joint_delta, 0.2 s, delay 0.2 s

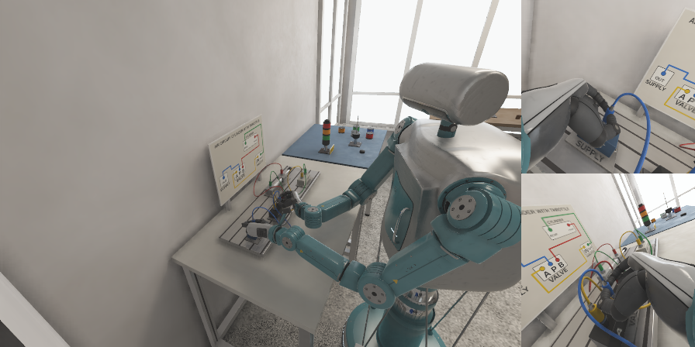R joints 30 3 -48 81 -61 -98 162, 563 -182 934, 93 -22 -29, -21 -97 9, 2, tips 18 34 107, 19 57 108, 7 45 63. L joints 32 1 -30 76 4 -24 81, 638 -20 933, 42 -82 -39, -91 -42 -9, 2, tips 20 -34 106, 19 -57 107, 6 -45 62. Torso joints 334. Base. Camera 381 702 1589, 24 -84 -49, -97 -22 -9

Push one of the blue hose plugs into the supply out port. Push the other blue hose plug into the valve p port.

R503494488446485508517498t502517491i503485491m500500500 L490487508455462571486499t501484491i502513493m500500501 B500500500
